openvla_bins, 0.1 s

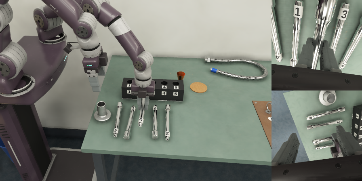R -136 -38 924, 9 72 69, 10 -69 71, 79. L 32 68 1096, 2 81 59, 99 6 -10, 19. Base. Camera 812, -2 -79 -62

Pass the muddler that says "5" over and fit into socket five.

141 123 130 138 133 121 201 131 113 123 117 126 124 0 128 128 128
